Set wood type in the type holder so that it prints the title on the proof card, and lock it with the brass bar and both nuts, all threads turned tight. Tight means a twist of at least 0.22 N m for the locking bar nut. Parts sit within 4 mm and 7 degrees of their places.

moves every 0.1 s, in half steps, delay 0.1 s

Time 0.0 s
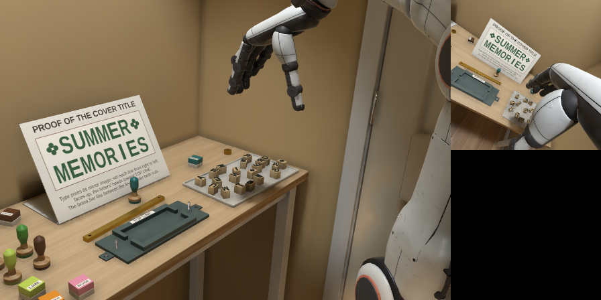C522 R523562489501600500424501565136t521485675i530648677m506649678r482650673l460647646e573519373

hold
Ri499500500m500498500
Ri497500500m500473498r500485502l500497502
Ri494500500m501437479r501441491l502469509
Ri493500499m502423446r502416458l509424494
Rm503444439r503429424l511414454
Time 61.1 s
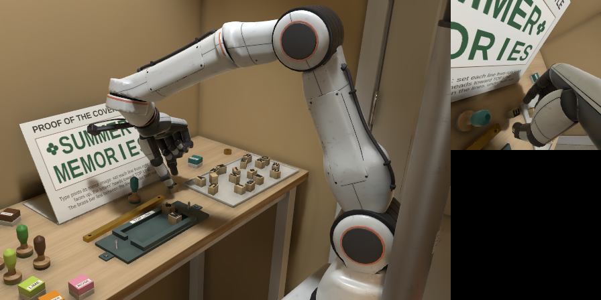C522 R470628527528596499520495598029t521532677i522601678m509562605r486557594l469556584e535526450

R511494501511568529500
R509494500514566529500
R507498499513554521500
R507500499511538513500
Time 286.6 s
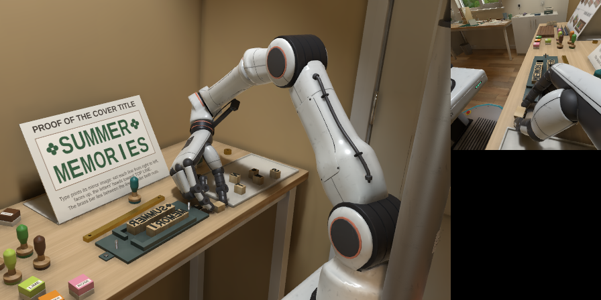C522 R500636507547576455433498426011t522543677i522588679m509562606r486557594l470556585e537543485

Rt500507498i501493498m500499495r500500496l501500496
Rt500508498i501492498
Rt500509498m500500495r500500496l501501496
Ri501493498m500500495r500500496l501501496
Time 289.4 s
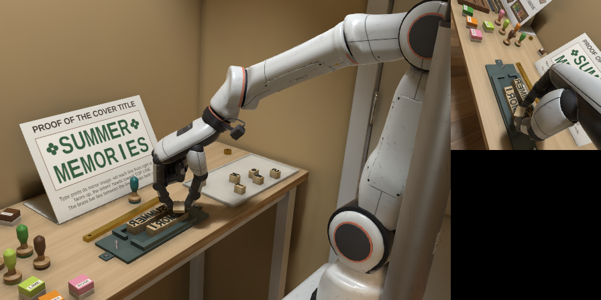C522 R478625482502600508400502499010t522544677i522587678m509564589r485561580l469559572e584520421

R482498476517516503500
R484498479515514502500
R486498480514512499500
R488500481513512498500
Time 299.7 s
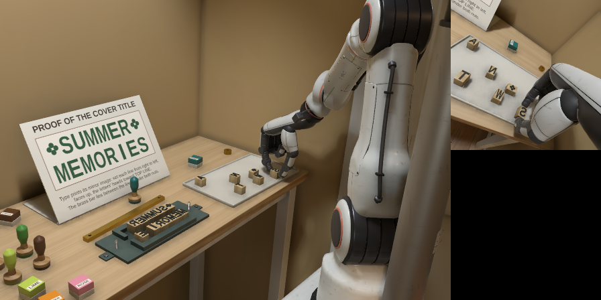C522 R541634555499600500429500571011t522543675i522589677m509562602r486557591l470556582e569519446

Rt500503499i500497499m500500497r500501497l500500498
R501500498t500507499i500493499m500500495r500500496l501500496
Rt500507499i500493498m500500495r500500496l501501496
Rm500500496r500500496l501501497
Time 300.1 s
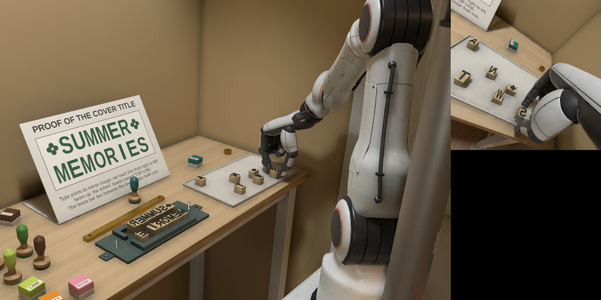C522 R541634555499600500429500571009t522544675i522588677m509562599r486557589l470556580e569519446

Rt501507499i501494499m500500496r500501496l501501497
Rm500500496r500501496l500501497
Rm500500496r500501496l500501497
R500494500t501508498i501493498m500500496r500501496l500501497
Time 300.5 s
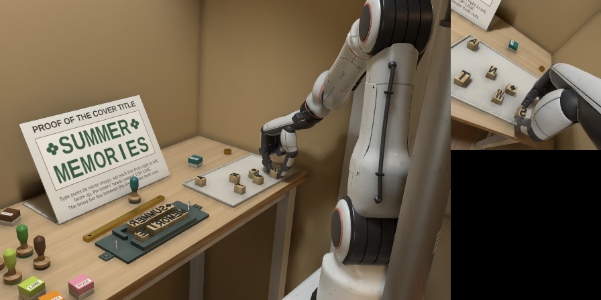C522 R541634555500600500429500571009t522545676i522588677m509562594r486558584l470558576e569519446

R500488500i501492498m500501496r500501496l500501497
R500478500
R499468497t500508498m500502498r499502498l500501498
R499464497
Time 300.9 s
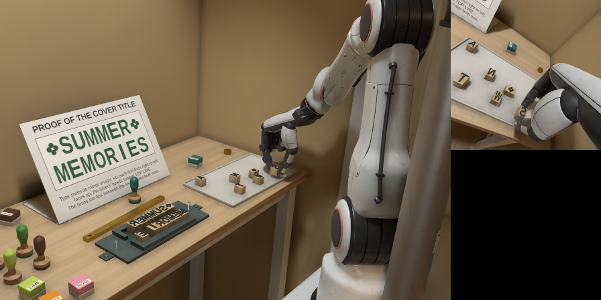C522 R541631555500600500429500571009t522545676i522587677m509563590r486559581l469559573e569519445

R496466495
R483476481498498499500
R468484463
R452494443500498500500
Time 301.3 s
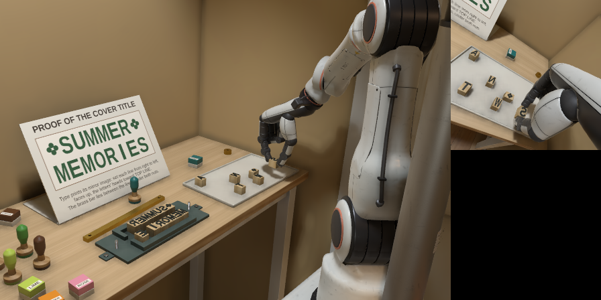C522 R538625551500600499429501570010t521545676i522587678m509564589r486560580l469559572e569518438

R437496425500496500500
R430498416500496500500
R428498415499496502500
R428500415499496502500
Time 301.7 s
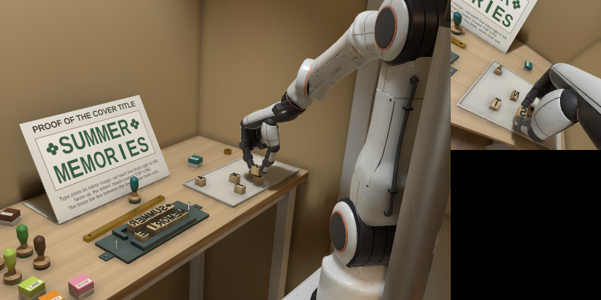C522 R523624534500600500427500568010t521545676i522587677m509564589r486560580l469559572e571518423

R425500413499496502500
R425498413499496502500
R427498414497496501500
R428498415496496502500
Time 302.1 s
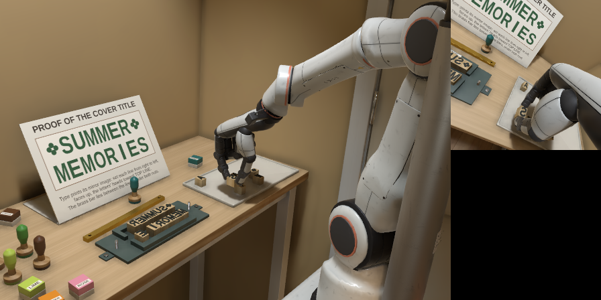C522 R506624515501600501425501567010t521545676i522587678m509564589r486560580l469559572e580520413

R427498414498496503500
R426500412499496502500
R426500412497496501500
R427500414496496502500
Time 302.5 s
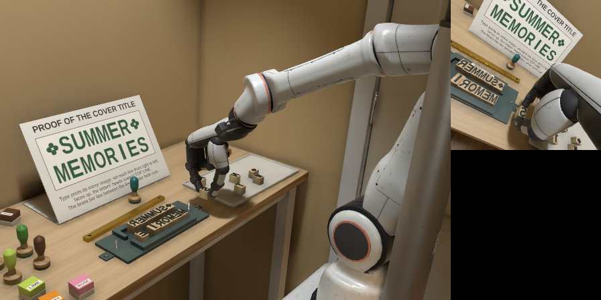C522 R490624497501600501424500565010t521545676i522587677m509564589r486560580l469559572e590522414

R425500413496496502500
R427500414496496502500
R428500413496496502500
R427500414497496501500
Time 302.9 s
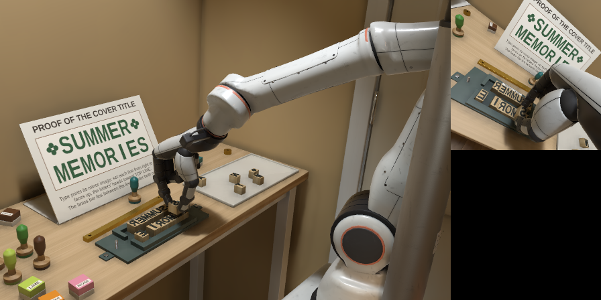C522 R474624478500600501422500563010t521545676i522587678m509564589r486560580l469559572e591521424

R430502416497496501500
R439504429496496502500
R453506445
R470508467497498501500
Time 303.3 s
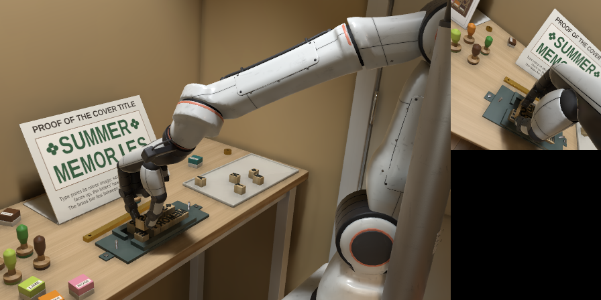C522 R461624464500600501421500561010t521545676i522587678m509564589r486560580l469559572e585519429

R486508485497498501500
R498504496
hold
R502500501t502508498r500501499
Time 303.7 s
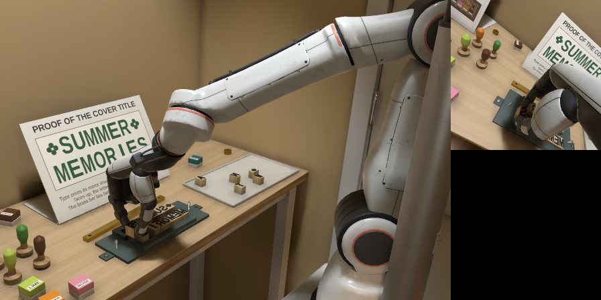C522 R458626460500600500420500560010t521545676i522587678m509564589r486560580l469559572e581518431

hold
hold
R503502502502502501500
R503506502502504501500
